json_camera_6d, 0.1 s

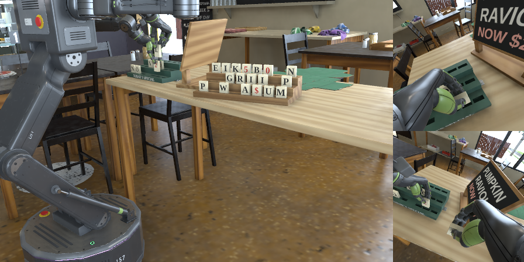R -169 -375 1629, -18 81 55, 76 -24 61, 7, tips 14 34 124, 23 56 125, 6 56 125, -10 44 56, -22 42 51. L -196 -347 1842, 23 97 7, -76 22 -62, 7, tips 15 -35 125, 23 -57 126, 5 -56 126, -10 -43 56, -22 -42 51. Base. Camera 1127, -4 -95 -32
{"right": {"position": [-0.169, -0.375, 1.629], "rotation": [-0.626, -0.531, 0.571, 0.758, -0.243, 0.606], "gripper": 0.007, "thumb": [0.014, 0.034, 0.124], "index": [0.023, 0.056, 0.125], "middle": [0.006, 0.056, 0.125], "ring": [-0.010, 0.044, 0.056], "little": [-0.022, 0.042, 0.051]}, "left": {"position": [-0.196, -0.347, 1.842], "rotation": [0.613, -0.094, -0.785, -0.755, 0.224, -0.616], "gripper": 0.007, "thumb": [0.015, -0.035, 0.125], "index": [0.023, -0.057, 0.126], "middle": [0.005, -0.056, 0.126], "ring": [-0.010, -0.043, 0.056], "little": [-0.022, -0.042, 0.051]}, "base": [0.000, 0.000, 0.000]}

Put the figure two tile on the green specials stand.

{"right": {"position": [-0.169, -0.374, 1.630], "rotation": [-0.620, -0.541, 0.568, 0.763, -0.247, 0.597], "gripper": 0.000, "thumb": [0.015, 0.050, 0.118], "index": [0.022, 0.047, 0.122], "middle": [0.005, 0.047, 0.121], "ring": [-0.010, 0.044, 0.055], "little": [-0.021, 0.042, 0.051]}, "left": {"position": [-0.196, -0.330, 1.848], "rotation": [0.616, -0.091, -0.782, -0.752, 0.226, -0.619], "gripper": 0.000, "thumb": [0.017, -0.054, 0.118], "index": [0.021, -0.045, 0.122], "middle": [0.006, -0.047, 0.121], "ring": [-0.010, -0.042, 0.056], "little": [-0.022, -0.042, 0.051]}, "base": [0.000, 0.000, 0.000]}
